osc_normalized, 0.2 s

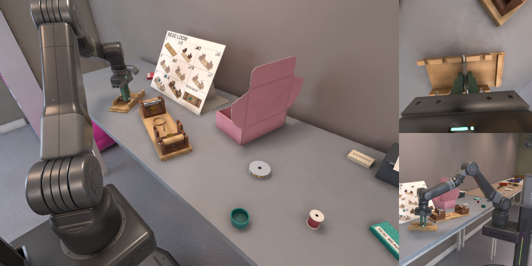R 459 515 29, 0 0 -100, -86 -51 0, 11. Base. Camera 54 -440 514, 55 59 -59, 72 -70 -3

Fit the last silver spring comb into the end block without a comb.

[0.005, 0.003, 0.086, 0.000, 0.000, 0.000, 0.86, 0.000, 0.000, 0.000]
